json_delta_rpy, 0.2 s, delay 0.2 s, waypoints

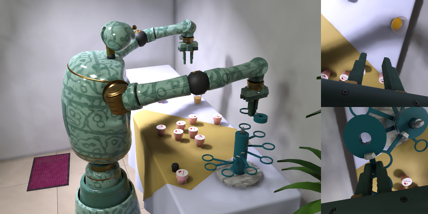R 655 -284 266, 0 0 -100, -98 -18 0, 9. L 596 383 306, 0 -1 -100, 100 -9 0, 30. Base. Camera -75 -1459 928, 23 87 -43, 96 -27 -2

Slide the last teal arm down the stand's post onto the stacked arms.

{"right": {"position": {"x": -21.4, "y": -3.8, "z": 0.8}, "rotation": {"roll": -0.3, "pitch": 0.1, "yaw": 0.5}, "grip": 0.00}, "left": {"position": {"x": -0.2, "y": -0.3, "z": -0.1}, "rotation": {"roll": 0.2, "pitch": 0.0, "yaw": 0.1}}, "base": {"forward": 0.0, "left": 0.1, "turn_left": 0.0}}
